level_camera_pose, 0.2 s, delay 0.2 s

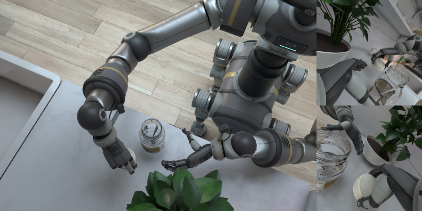R -103 915 205, 0 100 0, 61 1 -79, 58, tips 12 5 105, 20 75 105, 5 75 105, -8 34 48, -18 35 43. L 43 910 240, -79 34 50, 53 0 85, 81, tips 13 20 98, 17 -98 99, 3 -99 100, -10 -99 97, -23 -97 79. Camera 1935, 0 93 38, 100 0 0
R474729301500600500561501421058t500500500i500500500m500500500r500500500l500500500 L511727310421534550553500585081t500500500i500500500m500500500r500500500l500500500

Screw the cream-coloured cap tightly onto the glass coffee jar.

R477708304500600501564501423043t503536492i498481498m501483497r500501499 L506729313m499500500r500500499
